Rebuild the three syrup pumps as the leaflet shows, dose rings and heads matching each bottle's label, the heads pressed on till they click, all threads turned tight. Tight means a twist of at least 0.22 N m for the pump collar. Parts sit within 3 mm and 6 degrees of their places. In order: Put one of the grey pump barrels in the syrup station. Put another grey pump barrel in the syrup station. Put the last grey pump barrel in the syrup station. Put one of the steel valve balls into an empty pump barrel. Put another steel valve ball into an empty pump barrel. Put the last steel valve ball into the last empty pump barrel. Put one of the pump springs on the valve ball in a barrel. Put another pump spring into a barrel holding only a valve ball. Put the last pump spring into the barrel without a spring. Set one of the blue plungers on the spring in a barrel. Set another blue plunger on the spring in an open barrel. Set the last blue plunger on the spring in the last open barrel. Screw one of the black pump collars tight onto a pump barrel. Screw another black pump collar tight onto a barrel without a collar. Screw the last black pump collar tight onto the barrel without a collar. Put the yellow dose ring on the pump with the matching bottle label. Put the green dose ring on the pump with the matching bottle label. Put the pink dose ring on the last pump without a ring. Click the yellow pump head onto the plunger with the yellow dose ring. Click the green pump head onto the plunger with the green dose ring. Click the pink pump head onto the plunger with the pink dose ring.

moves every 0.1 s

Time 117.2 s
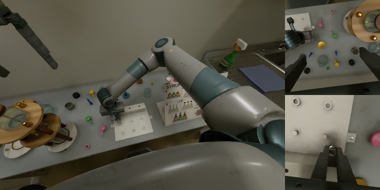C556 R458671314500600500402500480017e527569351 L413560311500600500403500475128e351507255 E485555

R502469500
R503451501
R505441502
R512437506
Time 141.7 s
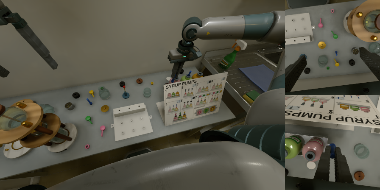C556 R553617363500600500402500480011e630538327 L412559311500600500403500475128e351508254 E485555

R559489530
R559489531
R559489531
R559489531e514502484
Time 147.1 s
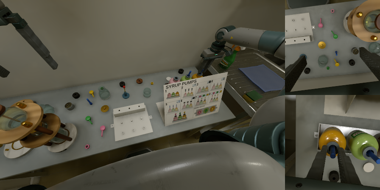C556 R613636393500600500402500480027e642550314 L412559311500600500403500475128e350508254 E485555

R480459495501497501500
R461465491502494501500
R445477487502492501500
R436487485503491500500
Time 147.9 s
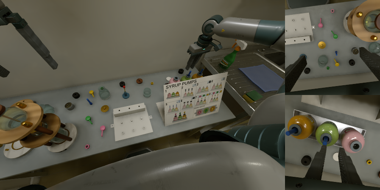C556 R580623386499600505407501464030e637544319 L412559311500600500403500475128e351508254 E485555

R432499484503491502500
R431499484503491502500
R431499483503490502500
R432499484502490502500
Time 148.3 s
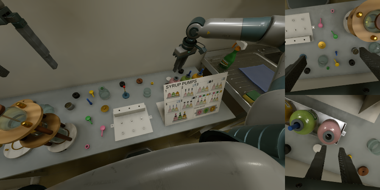C556 R557623381496600508411501454030e629541328 L412559311500600500403500475128e351507254 E485555

R432499484502490502500e462495530
R432500484502491502500e458492530
R432500484503491503500
R432500484503491503500
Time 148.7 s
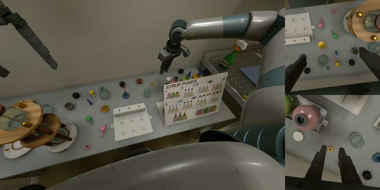C556 R534623377493599511417500445030e616539338 L412559311500600500403500475128e351507254 E485555

R432500483503490503500
R432501483502490502500e448497526
R432504484502491502500
R432506484502491502500
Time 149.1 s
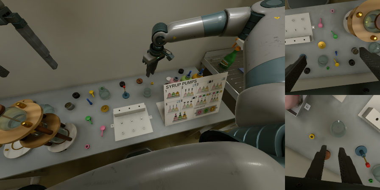C556 R510623372490599513424501436030e599538347 L412559311500600500403500475128e351507254 E485555

R432507484502491503500
R433508484502490503500
R434509484503490503500e444506514
R434511484503490503500
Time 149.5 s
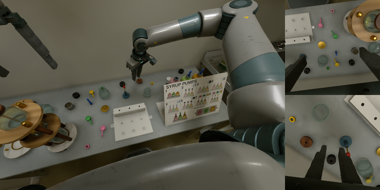C556 R487626367486598514431500427030e579540353 L412559311500600500403500475128e351507254 E485555

R434511483502491503500
R433511484502491503500
R433512484502491504500
R433512484502491504500
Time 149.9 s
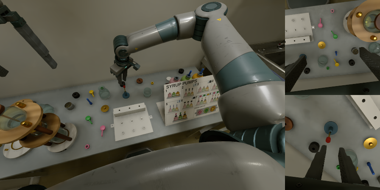C556 R464630362482597514440500420030e559543356 L412559311500600500403500475128e351507254 E485555

R434512484502491504500e442514498
R434511484502490503500
R435511484502490503500
R435511483502490503500
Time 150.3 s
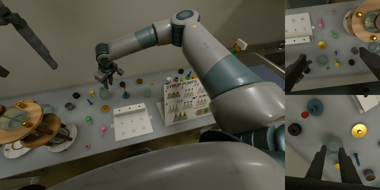C556 R441635357477596513449500414030e539548355 L412560311500600500403500475128e351507254 E485555

R434511484502491504500
R434512484502491504500
R435513484502491504500
R437515484502491504500
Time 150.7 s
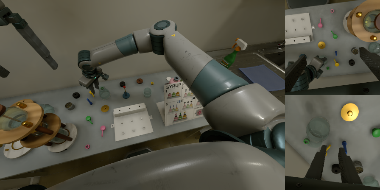C556 R421639352473596512457500409030e520555350 L413560311500600500403500475128e351507254 E485555

R444517486502491504500
R454520488501493503500
R470522493501495503500
R485522496501497502500
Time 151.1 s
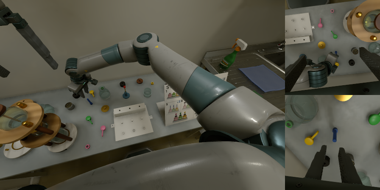C556 R402647348469594511467500406030e506562343 L413560311500600500403500475128e352507255 E485555

R496516499
hold
hold
hold
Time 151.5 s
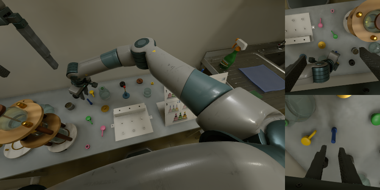C556 R400651348468594511468500405030e504565342 L413560311500600500403500475128e352507254 E485555

hold
R501499499
hold
R503499499
hold
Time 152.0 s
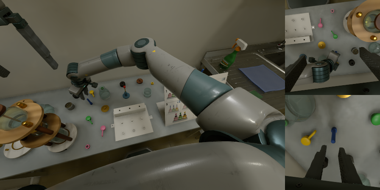C556 R400651348468594511468500405030e504565342 L413560311500600500403500475128e352507255 E485555

hold
hold
hold
R501513500
R501526500
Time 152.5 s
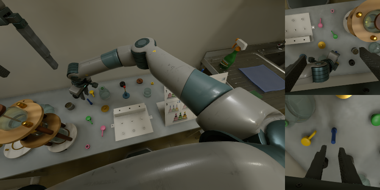C556 R400652348468594511468500405030e504566342 L413560311500600500403500475128e352507255 E485555

R502533499
R501529499
R502523499
R502518499
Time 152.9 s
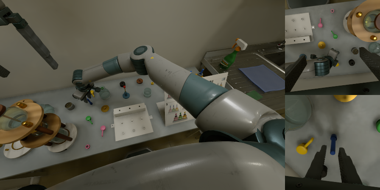C556 R400663348468594511468500405030e503573340 L413560311500600500403500475128e352507254 E485555

R501511499
hold
R501500500
hold
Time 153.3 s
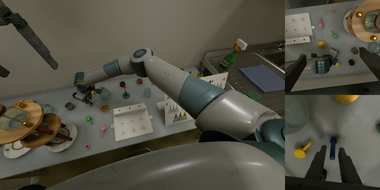C556 R400666348468594511468500405030e503575340 L413560311500600500403500475128e352507255 E485555

R502498499500500500471
hold
hold
R501499499
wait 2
R507486500500501500500
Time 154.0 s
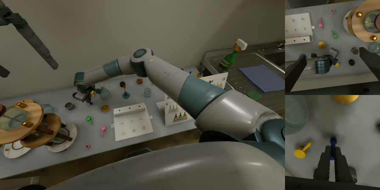C556 R400666348468594511468500405011e503575340 L413560311500600500403500475128e352507255 E485555

R515474500
R531467501500503500500
R548469501500504500500
R560473502500506500500
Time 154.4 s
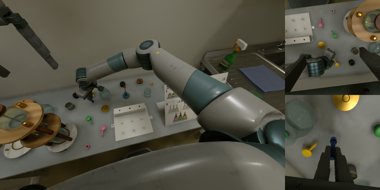C556 R409657348468594512465501406011e512567346 L413560311500600500403500475128e352507255 E485555

R566477502499506500500
R568481501499506500500
R568482501499506500500
R568483501499506499500
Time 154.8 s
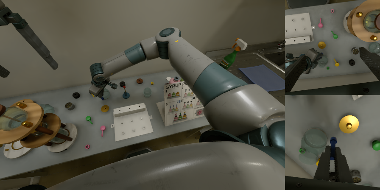C556 R431650349468594515459500409011e532560353 L413560311500600500403500475128e351507254 E485555

R568483501499506499500
R568483502500505499500
R569483502500505499500e561482505
R569484502500506499500e562484502
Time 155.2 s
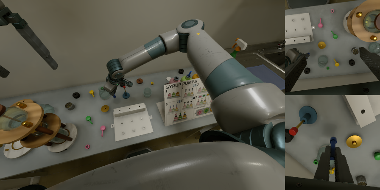C556 R453644349469594517453500412011e552554357 L413560311500600500403500475128e351508254 E485555

R569483503499506500500e564485498
R568484504499506500500e566486495
R567483507499506500500
R567483510500506499500
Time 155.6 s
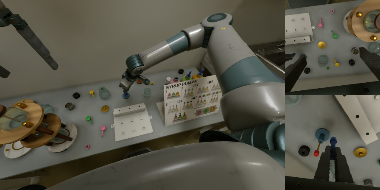C556 R476639351470594518447500415011e575550355 L412560311500600500403500475128e351508254 E485555

R567483512500506499500
R566483516500506499500
R564483519500506499500
R563483521500506500500e563488471
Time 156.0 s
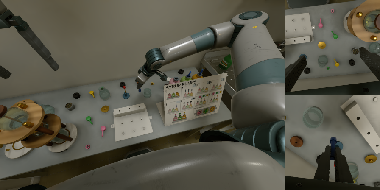C556 R498634356472594520441500419011e598546348 L412561311500600500403500475128e351508254 E485555

R563482523500506500500e560489468
R562482523500506500500e557491466
R562482524500505499500
R562483524500506499500
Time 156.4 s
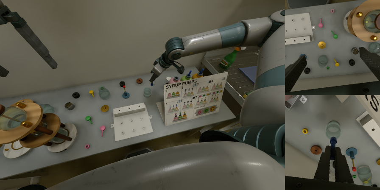C556 R519627364473594522436500423011e618541337 L412559311500600500403500475128e351507254 E485555

R562483525500506499500
R562483525500506500500
R562483524500506500500e537501464
R562484524500506500500e532501466
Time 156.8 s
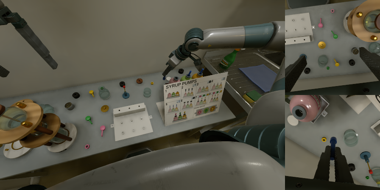C556 R540621373475594523431499428011e634542323 L412559311500600500403500475128e351507254 E485555

R561486524500506499500
R555492522500505499500
R547500518500505499500
R532509512
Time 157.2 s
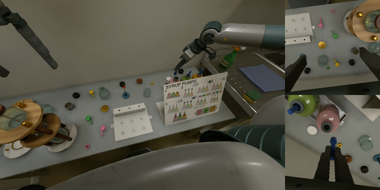C555 R559618381477594525426499432011e643544313 L412559311500600500403500475128e350508255 E485555

R518515506
R507513502
hold
hold
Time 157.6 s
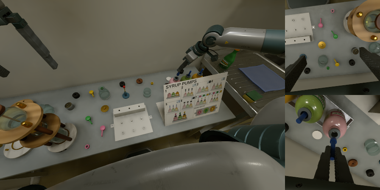C556 R564623383477594525425500433011e644546311 L412559311500600500403500475128e351508254 E485555

hold
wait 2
R499500499
R498499499
hold
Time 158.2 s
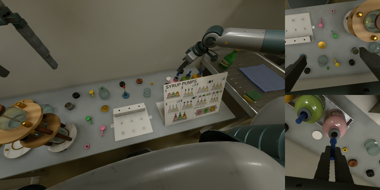C556 R564623383477594525425500434011e644546312 L412559311500600500403500475128e351508254 E485555

hold
R499499498
hold
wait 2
R500508499
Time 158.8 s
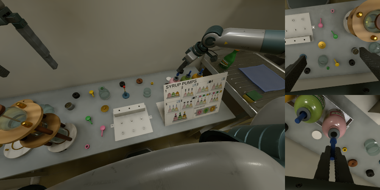C556 R564623383477594525425500434011e644546312 L412559311500600500403500475128e351508254 E485555

R500517499
R500521498
R500519498
R500515499
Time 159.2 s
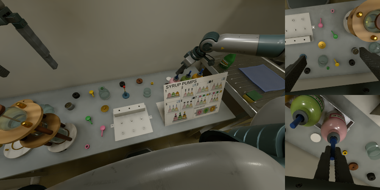C556 R564630382477594525425500433011e643548312 L412559311500600500403500475128e351508254 E485555

R499511499e496500505
R500507498
hold
R500503499500500500500
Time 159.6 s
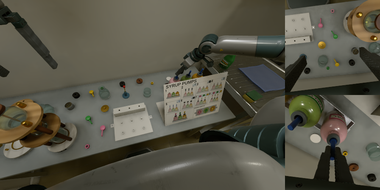C555 R564631383477594526425500434011e643548313 L412559311500600500403500475128e351507255 E485555

R500503499
hold
hold
R500508499
R500513499
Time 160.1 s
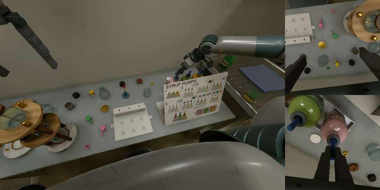C555 R564632383477594526425500434011e643548313 L412559311500600500403500475128e351507255 E485555

R500518499
R500518499
R500514499
hold
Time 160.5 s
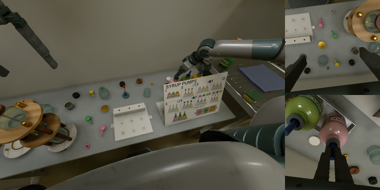C555 R564637383477594526425500434011e643549314 L412559311500600500403500475128e351507255 E485555

hold
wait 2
R500503499
R500501499500500500516
R500500499
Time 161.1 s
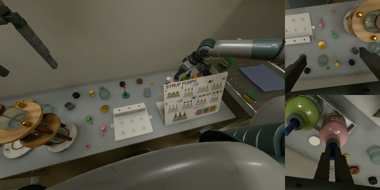C555 R564637383477594526425500434011e643549314 L412559311500600500403500475128e351507255 E485555

hold
hold
R500494499
R500479499
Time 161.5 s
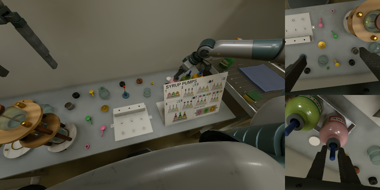C556 R564636382477594526425500434027e643549314 L412559311500600500403500475128e351507254 E485555

R501464502500501500540
R509462516500505500500
R519471532499511500500e494489507
R528487548499515500500e488490514
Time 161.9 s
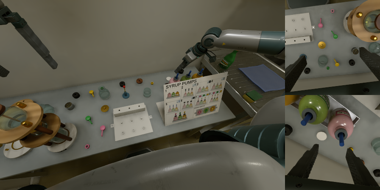C555 R568626390479594527420500439067e643547313 L412559311500600500403500475128e351508255 E485555

R532501556500517500500
R534510559501517500500
R535513559501517499500
R535515559501517499500
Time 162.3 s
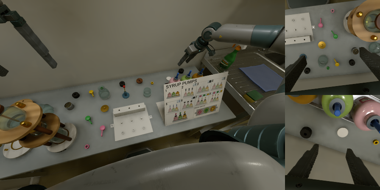C556 R578627407484594530411499454067e638545319 L412559311500600500403500475128e351507254 E485555

R534517559501518499500
R533524556501518500500
R531532552501518500500
R526543543501518499500
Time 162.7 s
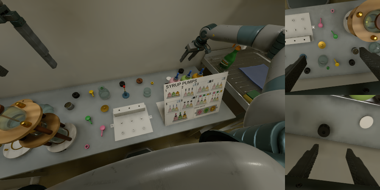C556 R591637428491594532403499476067e629549329 L412559311500600500403500475128e351507254 E485555

R521552534501517499500e465526529
R514554522501516499500
R509551512501514499500
R505543505501510499500
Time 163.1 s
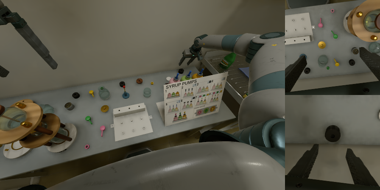C556 R596655436497594533400500494067e619558337 L412559311500600500403500475128e351507254 E485555

R502534500501506499500
R501521499
hold
hold
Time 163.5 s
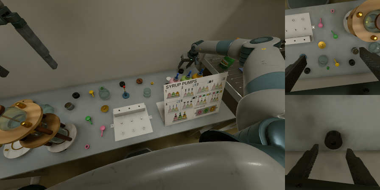C556 R596663436499594534400500497067e616563338 L412559311500600500403500475128e351507254 E485555

hold
hold
R499510499
R499520499
R499526499
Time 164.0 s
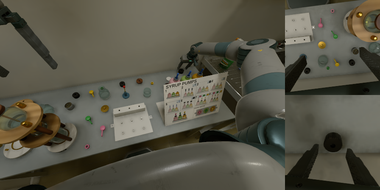C556 R596667437499594534400500497067e615565339 L412559311500600500403500475128e351507254 E485555

R500524499
R500519499
R500515498
hold
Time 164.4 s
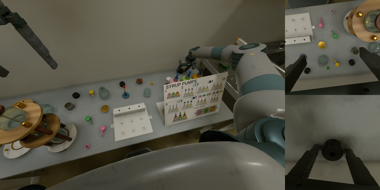C556 R596673437499594534400500497067e613570340 L412559311500600500403500475128e351507254 E485555

hold
hold
R500499499500500500474
hold
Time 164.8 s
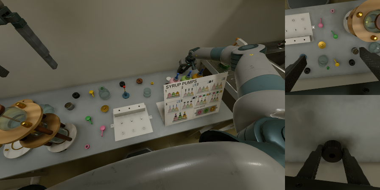C556 R596675437499594534400500497047e612570340 L412559311500600500403500475128e351507254 E485555

hold
hold
R499499499500500500493
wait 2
R500483498500503500500
R502467496500507500500
R505448492501514500500e516463494
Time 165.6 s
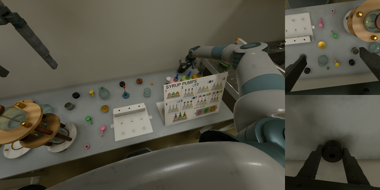C556 R596672436500594534400500499047e614567339 L412559311500600500403500475128e351507254 E485555

R508439484500519500500e519457492
R512436476500522500500
R515437469499523500500
R518442462499523500500
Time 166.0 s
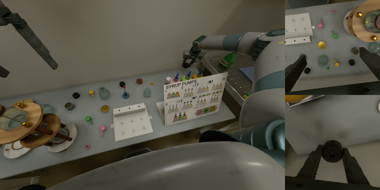C556 R600650430508594534403500524047e623553334 L412559311500600500403500475128e351508254 E485555

R520445457499524500500
R522448454499524500500
R523449452500524500500
R523450451500523500500
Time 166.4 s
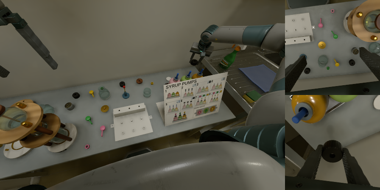C556 R607632416517594530413500550047e634544323 L412559311500600500403500475128e350508254 E485555

R523452450499523500500e526487468
R522458453499521500500e522489471
R520468457499519500500
R514487469499514500500
